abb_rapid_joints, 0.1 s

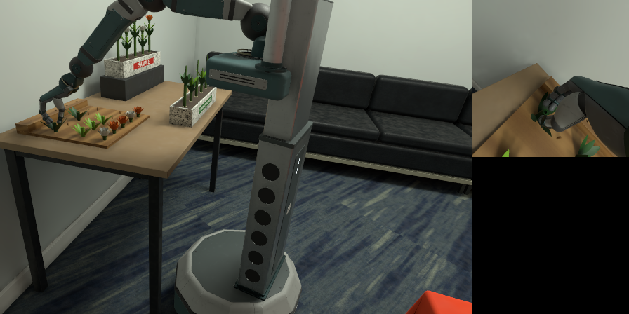R joints -22 77 64 2 0, 710 273 817, 0 0 -100, 93 37 0, 20, tips 15 30 124, 24 65 126, 7 64 125. Torso joints 752. Base. Camera -341 1052 1281, 34 -84 -43, -90 -42 11
MoveAbsJ [-21.6,76.7,64.5,1.6,-0.1], vmax, fine, tool0;
g_MoveTo 19.8;
Set_thumb [15.3,29.9,124.3];
Set_index [23.6,65.3,126.0];
Set_middle [6.6,64.1,125.4];
Set_torso [752.1];
Set_base [0.0,0.0,0.0];

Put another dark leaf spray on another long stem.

MoveAbsJ [-21.6,77.5,64.0,1.3,-0.1], vmax, fine, tool0;
g_MoveTo 21.0;
Set_thumb [15.3,28.9,124.5];
Set_middle [6.6,64.8,125.6];
Set_base [-0.1,0.0,0.0];
